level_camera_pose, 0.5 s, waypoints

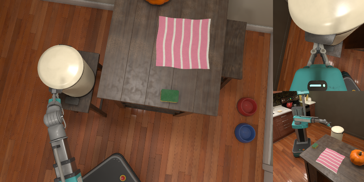R -442 1169 179, -23 66 72, 96 26 7, 0. Camera 1203, 0 99 16, 100 0 0
R390792295477566572596526507000

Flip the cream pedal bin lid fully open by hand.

R390781297473543586594531514000
